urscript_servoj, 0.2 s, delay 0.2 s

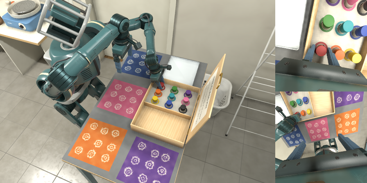R joints 140 16 -97 85 -42 101 -109, 353 -24 403, 0 0 -100, 0 -100 0, 110. L joints 91 47 -102 113 -112 72 -109, 481 180 53, 33 0 -94, 1 -100 0, 39. Torso joints 351. Base. Camera 710 -641 1091, -27 55 -79, 92 38 -5
servoj([2.4492, 0.2792, -1.6921, 1.4865, -0.7369, 1.7647, -1.9006]) # right
rq_move(0) # right
servoj([1.5872, 0.8175, -1.7788, 1.9708, -1.9585, 1.2651, -1.8993]) # left
rq_move(163) # left
set_torso([0.351])
set_base([0.000, 0.000, 0.0000])

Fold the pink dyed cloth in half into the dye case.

servoj([2.4262, 0.2902, -1.7021, 1.5020, -0.7608, 1.7475, -1.9098]) # right
rq_move(88) # right
servoj([1.6328, 0.8227, -1.7453, 1.9789, -1.9000, 1.3101, -1.9204]) # left
